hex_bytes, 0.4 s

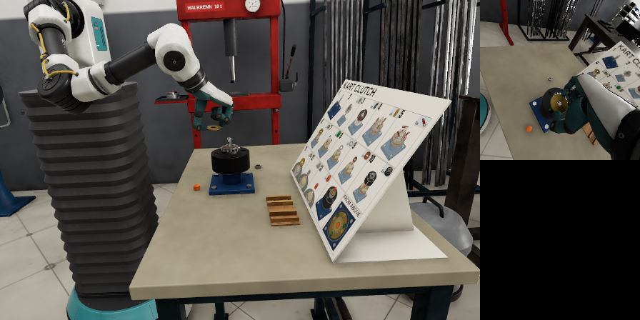R -78 173 754, -10 98 15, 82 0 58, 23, tips 17 21 107, 17 72 108, 6 45 62, -10 43 55, -22 42 51. Base. Camera 1185, -2 32 95, 100 5 0

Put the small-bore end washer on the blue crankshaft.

75B9698CD7E780D8C2EE4800800800800800800800800800800800800800800800800800800
